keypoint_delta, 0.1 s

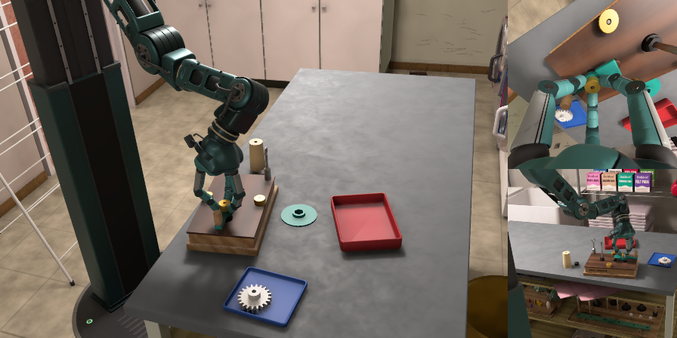R -110 653 938, 0 100 0, 96 0 27, 23, tips 0 -20 153, 18 10 152, -16 9 152. Base. Camera 747, -4 52 85, 100 7 0

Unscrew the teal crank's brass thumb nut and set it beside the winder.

R499501500523500495478500508t500510495i487492493m513493493 B500500500
